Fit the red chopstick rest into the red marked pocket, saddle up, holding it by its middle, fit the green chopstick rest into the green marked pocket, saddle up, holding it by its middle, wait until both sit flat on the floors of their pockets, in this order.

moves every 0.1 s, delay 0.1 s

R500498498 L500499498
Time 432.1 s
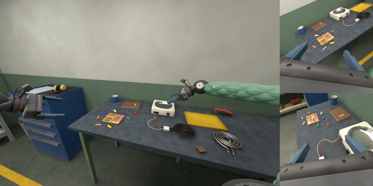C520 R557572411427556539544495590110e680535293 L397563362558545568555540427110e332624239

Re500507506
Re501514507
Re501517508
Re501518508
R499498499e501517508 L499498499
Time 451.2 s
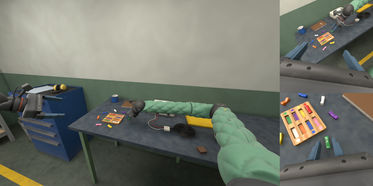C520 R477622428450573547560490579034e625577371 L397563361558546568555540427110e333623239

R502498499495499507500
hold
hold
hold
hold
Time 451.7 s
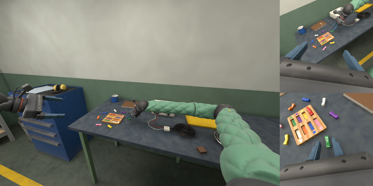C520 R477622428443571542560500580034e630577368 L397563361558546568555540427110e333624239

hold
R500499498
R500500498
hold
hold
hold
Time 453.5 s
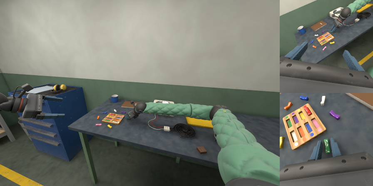C520 R474627431443571542559500581026e626580370 L397563361558546568555540427110e333624238

hold
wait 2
R500498499501500500496
hold
R500499499500500500500
hold
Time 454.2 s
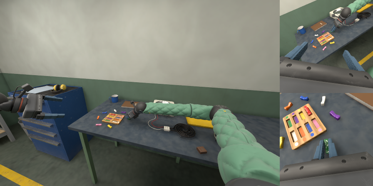C520 R473627431443570542559500581013e626580370 L397563361558546568555540427110e333624239

hold
R498490498501499501500
R495482497501497502500
R487474495502494503500
R477470493503492504500
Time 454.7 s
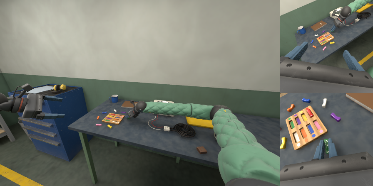C520 R472623430440569541557500582013e625579370 L397563361558546568555540427110e333624238

R464471490503492504500e476497515
R454478488502492503500e465500520
R449486487501491502500e458502522
R447492486501491501500
R448500486500491499500
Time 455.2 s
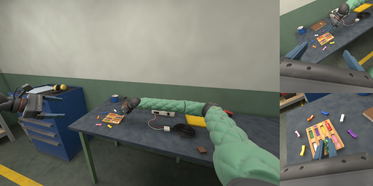C520 R454613426432565534545500589013e614578377 L397563361558546568555540427110e333624239

R449507486499491498500
R459513489499491497500e454505516
R471517491499492496500
R485515495499494496500
R494512497499495497500
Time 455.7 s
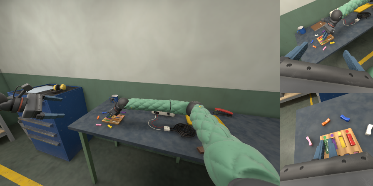C520 R430619420430568521529500596013e593580385 L398563361558545568555540427110e334623238

R499506499 L501498499
R500501498500499499500
hold
R500498499
hold
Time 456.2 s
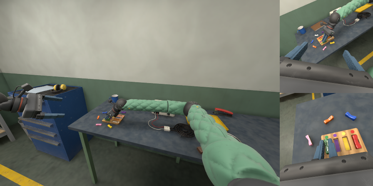C520 R429621420431570519526500597013e592580386 L398563361558545568555540427110e333623238

hold
hold
R501498500
hold
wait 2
R500501499
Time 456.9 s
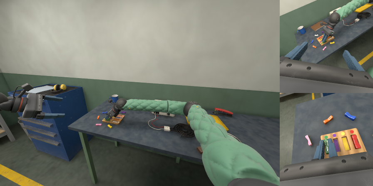C520 R430621420431570519526500597013e592580386 L398563361558545568555540427110e333623239

R500504499
R500505499
R500504499
R500503498
R501503498
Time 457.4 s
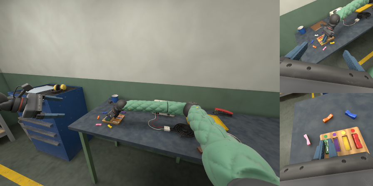C520 R429624420431570519526500597013e592581385 L398563361558545568555540427110e333623239

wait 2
R500499499
hold
R500499499500500500510
R500499499500500500506
hold
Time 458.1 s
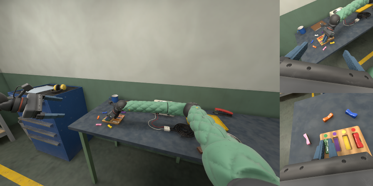C520 R430625420431570519526500597017e592582385 L398563361558545568555540427110e333623239

R500499499
hold
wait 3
R500494499
R501487498500501500500
R503476496500504501500
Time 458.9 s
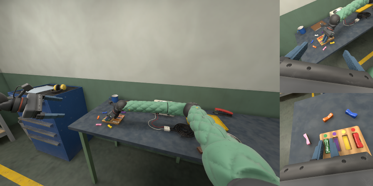C520 R430624420431570519526500597019e592581385 L398563361558545568555540427110e333623239

R505468492501507502513
R510462487501508502500e507489499
R514460480501508502527e512487498
R518463475501507502500e513487497
R520468473501507502514
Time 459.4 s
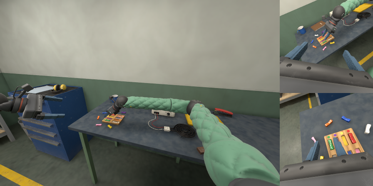C520 R434609415432568527537500593046e596577384 L398563361558545568555540427110e333624238

R520472473501508502500
R519478475501507502500
R515483478501506502500
R512488484501505502500
R506493491
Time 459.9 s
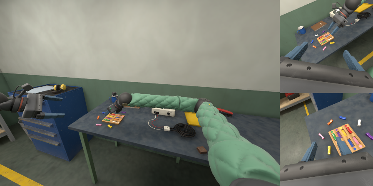C520 R443596403433565537548500588060e605573382 L398562361558545568555540427110e333623239

R502497496500501500500
hold
hold
hold
hold
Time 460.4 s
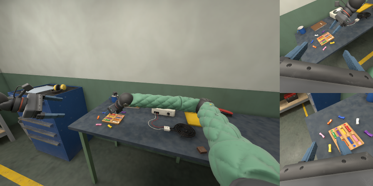C520 R445595400434564539551500586060e606572381 L398563361558545568555540427110e333623239

hold
R499498498
hold
hold
hold
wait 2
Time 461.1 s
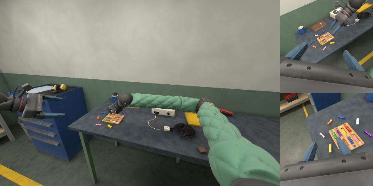C520 R444594400434564539550500586060e606572381 L397563361558545568555540427110e333623239

hold
hold
hold
hold
hold
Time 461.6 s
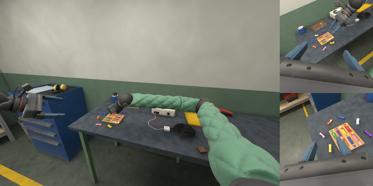C520 R444594400434564539550500586060e606572381 L397563361558545568555540427110e333623239

hold
hold
hold
hold
hold
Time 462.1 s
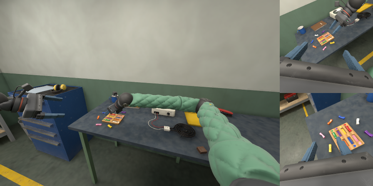C520 R444594400434564539550500586060e606572381 L397563361558545568555540427110e333623239

done
